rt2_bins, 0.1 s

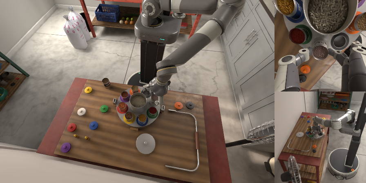R 488 137 114, 6 -8 -99, -80 -60 0, 43, tips 0 -34 175, 30 103 174, 0 32 177, -30 95 176. Base. Camera 872 148 834, -48 -16 -87, -29 96 -2

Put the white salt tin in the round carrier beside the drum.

0 128 128 124 128 128 128 208 128 128 128 128 128 128 128 128 128 128 128 128 128 128 128
